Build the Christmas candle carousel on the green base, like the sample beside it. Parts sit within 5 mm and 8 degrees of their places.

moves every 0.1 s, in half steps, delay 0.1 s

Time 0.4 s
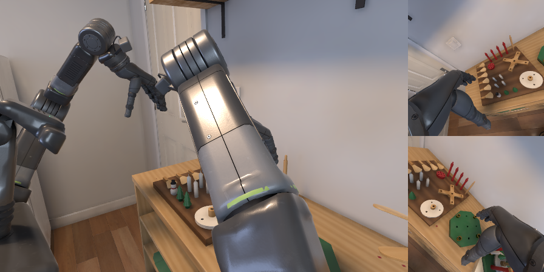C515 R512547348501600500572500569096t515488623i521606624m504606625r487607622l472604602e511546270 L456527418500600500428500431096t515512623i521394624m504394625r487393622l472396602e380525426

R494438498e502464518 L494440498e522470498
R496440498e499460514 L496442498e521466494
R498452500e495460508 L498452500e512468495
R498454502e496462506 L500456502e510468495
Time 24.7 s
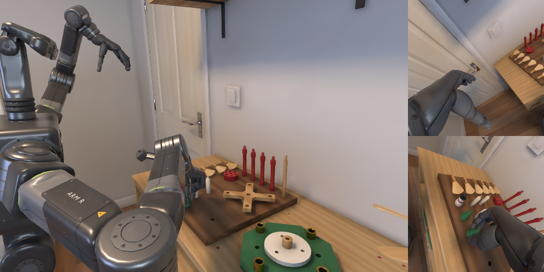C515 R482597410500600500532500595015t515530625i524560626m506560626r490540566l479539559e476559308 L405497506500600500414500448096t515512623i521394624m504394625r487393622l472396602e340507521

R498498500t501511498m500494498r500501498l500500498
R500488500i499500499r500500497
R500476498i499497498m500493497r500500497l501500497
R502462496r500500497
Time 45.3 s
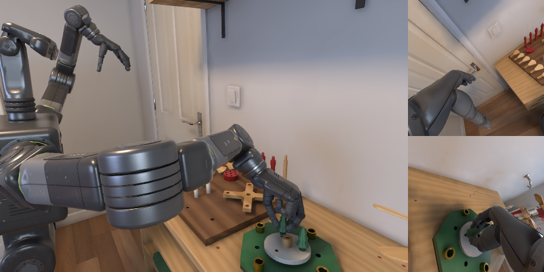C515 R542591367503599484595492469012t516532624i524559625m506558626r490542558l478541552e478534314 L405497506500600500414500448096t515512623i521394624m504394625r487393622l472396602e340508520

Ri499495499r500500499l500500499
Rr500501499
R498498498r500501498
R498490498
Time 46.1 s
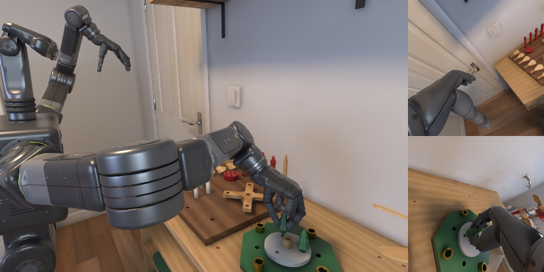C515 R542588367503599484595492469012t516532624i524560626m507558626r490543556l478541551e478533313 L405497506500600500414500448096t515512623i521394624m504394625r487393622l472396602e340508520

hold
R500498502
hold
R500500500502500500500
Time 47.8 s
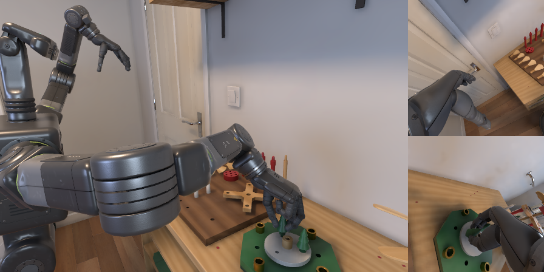C515 R542591367503599488595493469012t516532624i524560626m507558626r490542558l479541552e477534311 L405497506500600500414500448096t515512623i521394624m504394625r487393622l472396602e340508520

hold
R500498500
hold
Rt500504499i499497499m500498499
R498502500t500501500i500499500m500499500
R498504500t500499500i500501500m500501500
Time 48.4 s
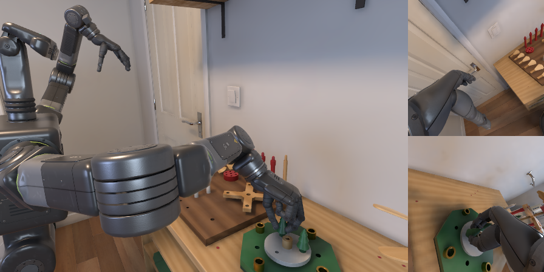C515 R542591367503599488595493468012t516531624i524560626m507558626r490542558l479541552e477534311 L405497506500600500414500448096t515512623i521394624m504394625r487393622l472396602e340508520

Rt500499500m500502500
R500500500t500498500i500502500m500502500
Rt500498500i500503500m500503500
Rt500495500i500507500m500507500r500500501l500500501
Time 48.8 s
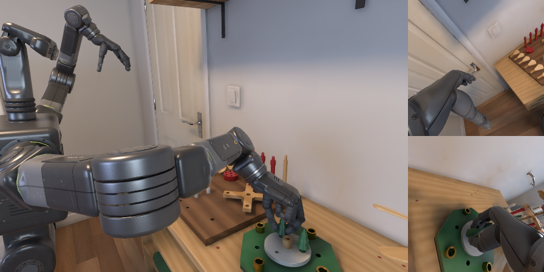C515 R541592367503599488595493468016t516530625i524561626m507559626r490542558l479541552e477535311 L405497506500600500414500448096t515512623i521394624m504394625r487393622l472396602e340508520

Rt500490500i500511500m500513500r500498503l500500503
Rt500490500i500511500m500513500r500497504
Rt500494500i500507500r500498504l500500503
R498496500l501498503
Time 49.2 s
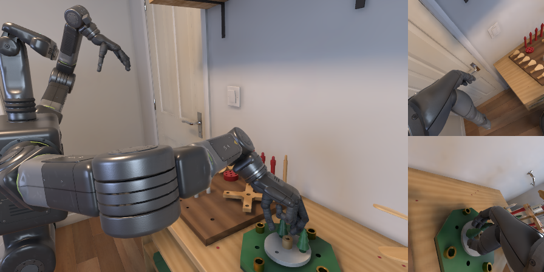C515 R542592367503599488595493468038t516520625i524573626m507573626r490540561l478541555e477535312 L405497506500600500414500448096t515512623i521394624m504394625r487393622l472396602e340508520

R498486500r500500502l501498503
R498472500r500500502l500499503
R500450500l500500502
R498434500r500501501
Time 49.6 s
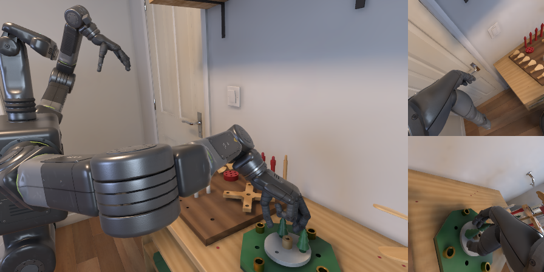C515 R541590367503599488595493469041t515519625i524575626m507575626r490539564l479539558e477534311 L405497506500600500414500448096t515512623i521394624m504394625r487393622l472396602e340508520

R489432507r500501501e496474504
R474442520500502500500
R450456540502504500500
R431470558502504502500
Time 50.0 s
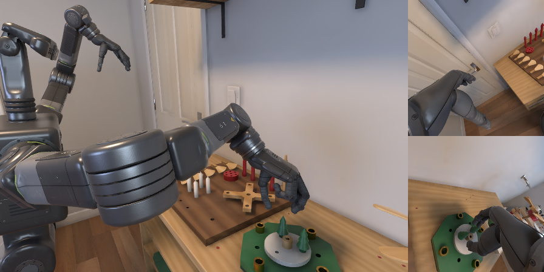C515 R538576369503599489594493468041t516519625i524575626m507575626r490540566l479539559e476529313 L405497506500600500414500448096t515512623i521394624m504394625r487393622l472396602e340508520

R418484569504504502500e511474533
R414496573504506500500e514472543
R409506575504508500500e518474552
R411514575506508502500e521480564
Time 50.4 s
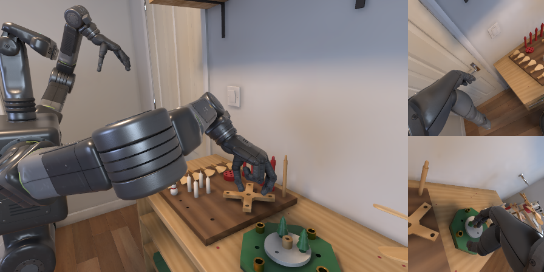C515 R524573382503600491593494465041t516519625i524575626m507575626r490540566l479539559e478525318 L405497506500600500414500448096t515512623i521394624m504394625r487393622l472396602e340508520

R411516575506508502500e520480570
R411518575506508502500e516472578
R411520575506506502500e509462587
R414520573506506502500e500456596
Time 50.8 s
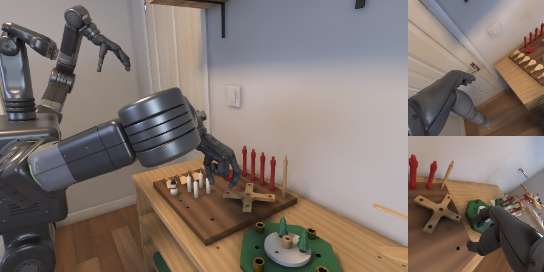C515 R505577398502600495591496459041t516519625i524575626m507575626r490540566l479539559e482520332 L405497506500600500414500448096t515512623i521394624m504394625r487393622l472396602e340508521

R413520575506508502500e495456602
R416520573504508502500e495472606
R415518575504506500500e491480608
R416516573504504502500e477474608
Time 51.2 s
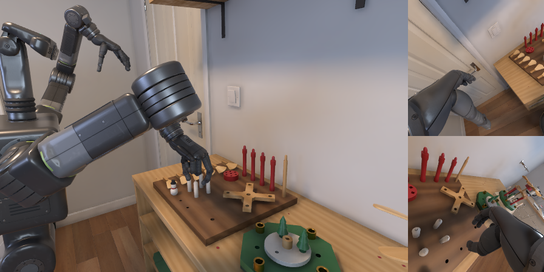C515 R488581414501600498589498454041t516519625i524575626m507575626r490540566l479539559e482512353 L405497506500600500414500448096t515512623i521394624m504394625r487393622l472396602e340507521

R424514568504502502500e472476598
R435510557e475490584
R457510537502502500500e485500555
R474508520
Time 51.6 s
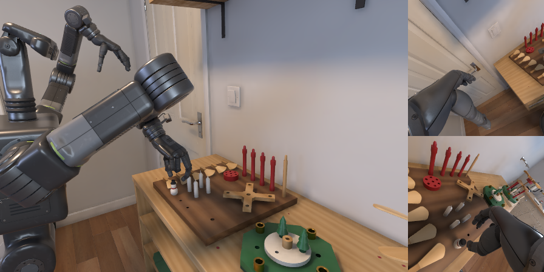C515 R471585429500600499588499453041t516519625i524575626m507575626r490540566l479539559e477508376 L404497507500600500414500448096t515512623i521394624m504394625r487393622l472396602e340508520

hold
hold
R500498498
hold
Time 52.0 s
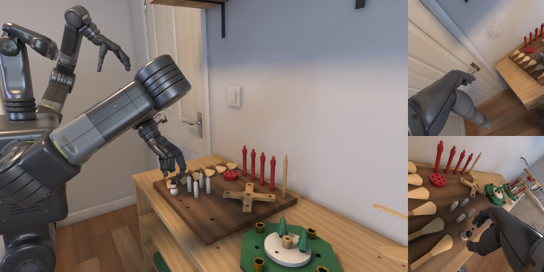C515 R469586431501600500588499452041t516519625i524575626m507575626r490540566l479539559e476508378 L405497506500600500414500448096t515512623i521394624m504394625r487393622l472396602e340507520

R500500498t499504500i500496500m499496500
R500506498t499506500i500493500m499494500
R500514496500498502500m500494500
R500528496t500505500i500493500m500493500
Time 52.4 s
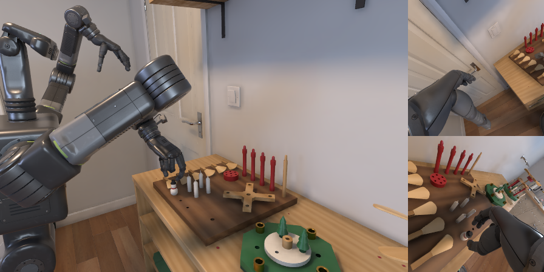C515 R469587431500600500588500452035t515522625i524571626m506572626r490540566l479539559e477509378 L405497507500600500414500448096t515512623i521394624m504394625r487393622l472396602e340508520

R500536496t500505500i500493500m500493500
R500534498t500505499i500493499m500493499
R500522498t500505499i500493499m500493499
R500510498t500504500i500494500m500494500
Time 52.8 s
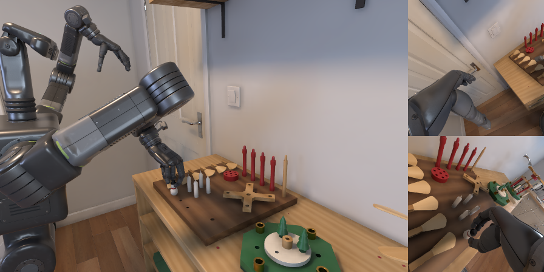C515 R469594431499600500588500453018t515529624i524561625m506562626r490540566l479539559e478513380 L405497507500600500414500448096t515512623i521394624m504394625r487393622l472396602e340508520

Rm500495500
Rt500498500i500497500m500495500
Rt500503499i499498499m500498499
Rt501508497i499497498m500498498r500500498l500500498
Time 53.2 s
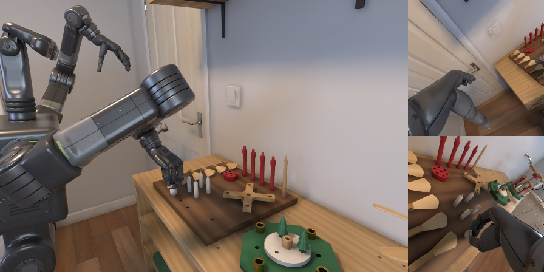C515 R469595431500600500588500453013t515529625i524557626m506557626r490540566l479539559e478513381 L405497507500600500414500448096t515512623i521394624m504394625r487393622l472396602e340508520

Rt501510498i499498499r500500497
Ri499497499m500498499l501500497
Rt500507499i499496499m500497499r500500497
Rr500500497l501501498
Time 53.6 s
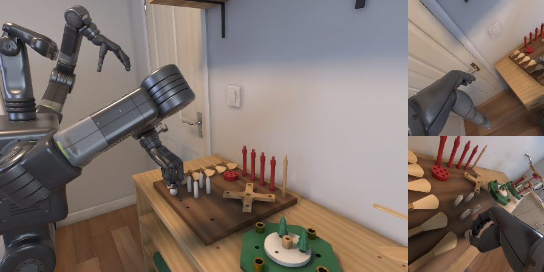C515 R469595431500600500588500453011t515532624i524558626m506558625r490540563l479539557e478513381 L405497507500600500414500448096t515512623i521394624m504394625r487393622l472396602e340508520

Ri499495498m500496498l500500498
Rt501507498r500500497l500500498
R500498496l500500498
Rr500501498l500501498
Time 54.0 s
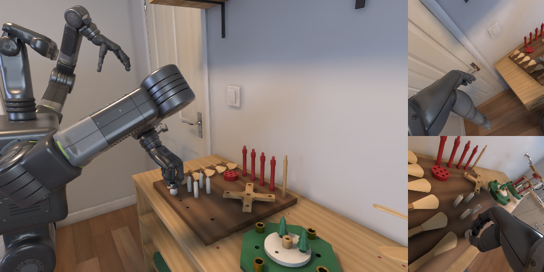C515 R469595431500600500588500453011t515531624i523557625m507557625r490540560l479540555e478513381 L405497507500600500414500448096t515512623i521394624m504394625r487393622l472396602e340508520

Rt501508498r500501498l500501498
Rl500501498
hold
R500492498r499501499l500501499
R500482498
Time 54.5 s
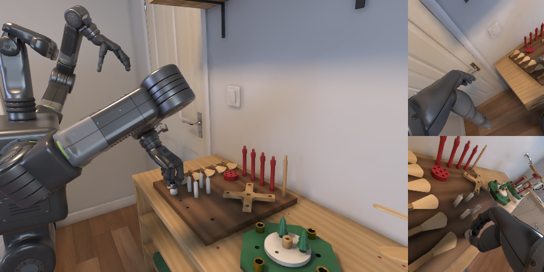C515 R469595431500600500588500453011t515531624i523557625m507557625r491541557l478541552e478513380 L405497507500600500414500448096t515512623i521394624m504394625r487393622l472396602e340508520

R502468496
R505456492r500502499
R516452479
R536454459
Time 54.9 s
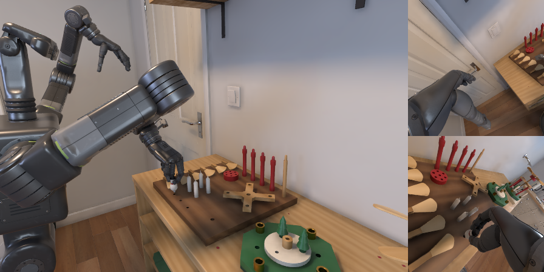C515 R469589431500600500588500453011t515531624i523557625m507557625r490542556l478542551e478510378 L405497507500600500414500448096t515512623i521394624m504394625r487393622l472396602e340508520

R553464438e509482414
R567474423
R573486416
R575494414
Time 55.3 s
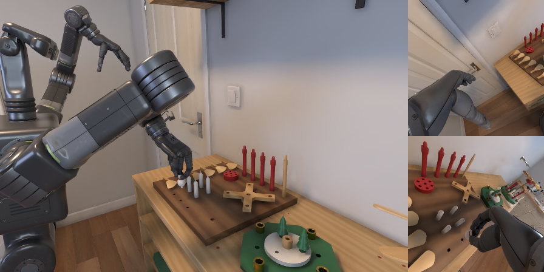C515 R479581420499600500588500453011t515531624i523557625m507557625r490543556l478542551e479507361 L405497506500600500414500448096t515512623i521394624m504394625r487393622l472396602e340507520

R573500414
R573502416e497524395
R573506416e490526401
R573508414e486532402
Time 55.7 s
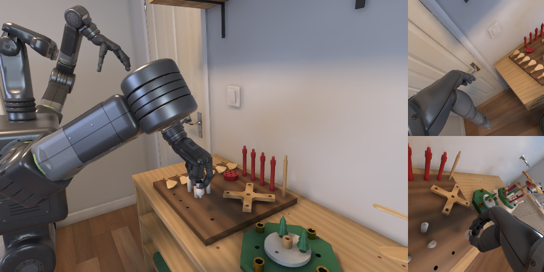C515 R494581402499600500588501453011t515531624i523557625m507557625r490543556l478542551e480512339 L405497506500600500414500448096t515512623i521394624m504394625r487393622l472396602e340508521

R573508414e484538408
R573508414e479540414
R571506416e479550420
R573506416e478558424
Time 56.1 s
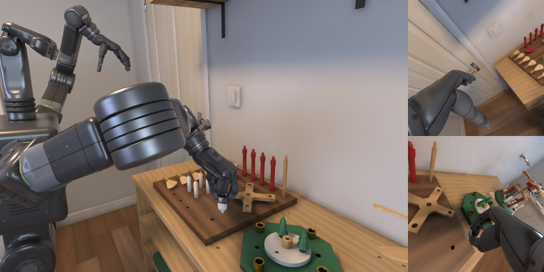C515 R509583384499600500588501453011t515531624i523557625m507557625r490543556l478542551e477519319 L405497506500600500414500448096t515512623i521394624m504394625r487393622l472396602e340508521

R573504418e477558434
R573502416e475552442
R567498421
R560494431
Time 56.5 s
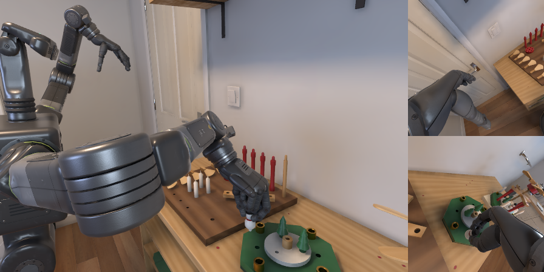C515 R526584364499600500588501453011t515531624i523557625m507557625r490543556l478542551e471533303 L405497506500600500414500448096t515512623i521394624m504394625r487393622l472396602e340508521

R547494448
R531496466i500496499m499497499
R515498483
hold
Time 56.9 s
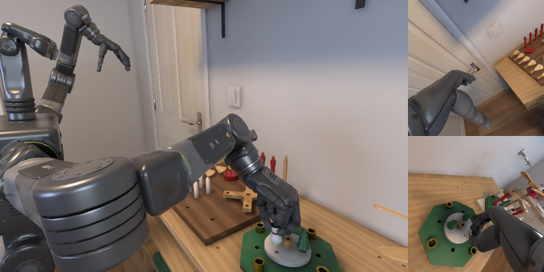C515 R535584355499600500588501453011t515531624i524558625m507557625r490543556l478542551e469535300 L405497506500600500414500448096t515512623i521394624m504394625r487393622l472396602e340508521

hold
hold
hold
R500498502500498500500
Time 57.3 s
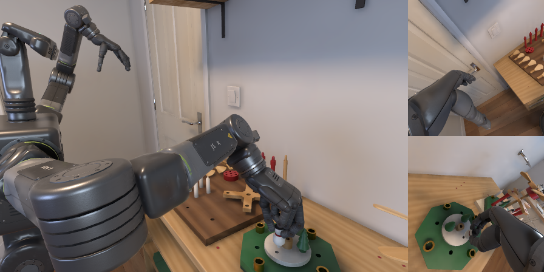C515 R535584354499600500588500453011t515532624i524558625m506557625r490543556l478542551e469536300 L405497506500600500414500448096t515512623i521394624m504394625r487393622l472396602e340508521

R500498504
hold
hold
R498498502
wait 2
R498502500502500502500
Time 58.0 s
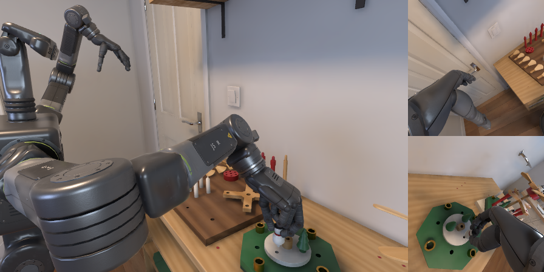C515 R535584354499600500588500453011t515532624i524558625m506557625r490543556l478542551e469536300 L405497506500600500414500448096t515512623i521394624m504394625r487393622l472396602e340508520

R498506500502502502500
R498510500504502504500
R498512500
R498512498
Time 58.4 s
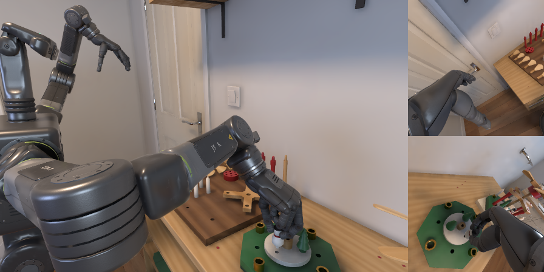C515 R535586354497600502588503453011t515532624i524558625m506557625r490543556l478542551e469536300 L405497506500600500414500448096t515512623i521394624m504394625r487393622l472396602e340508520

R498512500
R500512500
R500510500
R500506500
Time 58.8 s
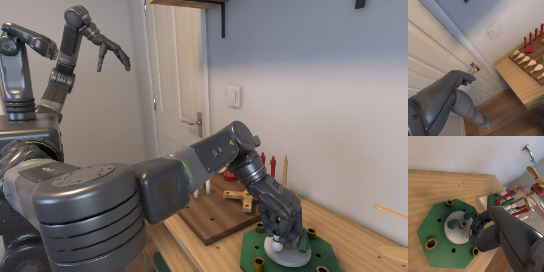C515 R535588354497600502588504453011t515532624i524558625m506557625r490543556l478542551e469537300 L405497506500600500414500448096t515512623i521394624m504394625r487393622l472396602e340508521

hold
hold
R498498502
Rt500506498i499497499m500498499
R498502502t500502500i500499500m500499500
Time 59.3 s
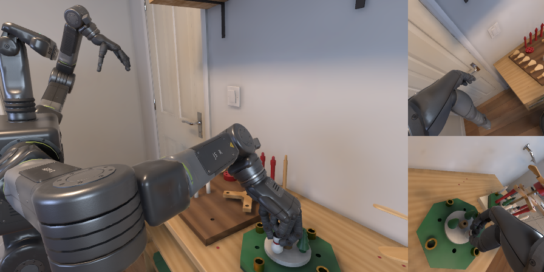C515 R535589354497600502588504453011t515532624i524558625m506558625r490543556l478542551e469537300 L405497506500600500414500448096t515512623i521394624m504394625r487393622l472396602e340508521

R500504500t500499500i500501500m500501500
R500504500t500499500i500501500m500501500
Rt500498500i500502500m500502500
Rt500498500i500503500m500503500
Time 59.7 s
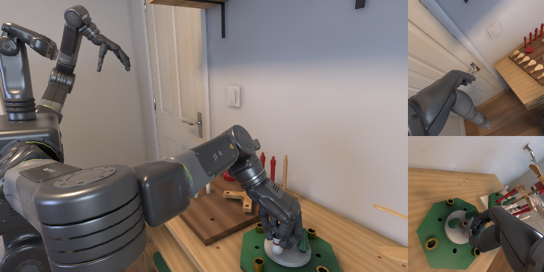C515 R535590354497600502588504453014t515530624i525559626m506559625r490543556l478542551e469537300 L405497506500600500414500448096t515512623i521394624m504394625r487393622l472396602e340508521

Rt500494500i500507500m500507500r500499501l500499501
Rt500491500i500512500m500512500r500500503l500500503
R498496500t500493500i499510500r500498506l501498505
R498488500t500497500r500499503l500499503
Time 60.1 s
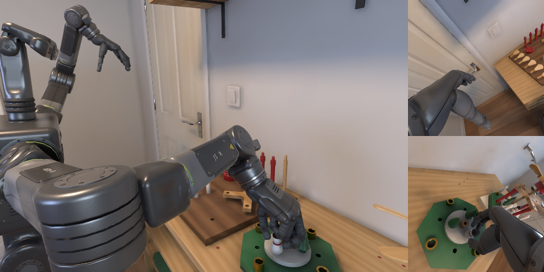C515 R535590354497600502588504453030t515523624i525568626m506568625r490543558l478541553e469537300 L405497506500600500414500448096t515512623i521394624m504394625r487393622l472396602e340508521

R500474502r500497504l501498505
R500458502r500498504
R498446504
R488444519
